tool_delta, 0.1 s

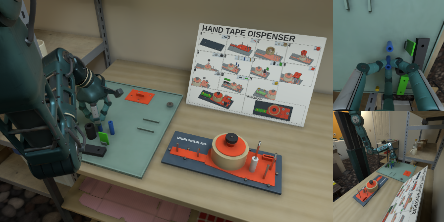R -230 555 643, 0 100 0, -71 0 -70, 11, tips 0 -14 153, 11 7 154, -13 7 153. Base. Camera 614, -1 63 78, 100 1 0

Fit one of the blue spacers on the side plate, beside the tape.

R500500499500500500489t500512493i484491490m514492491 B500500500
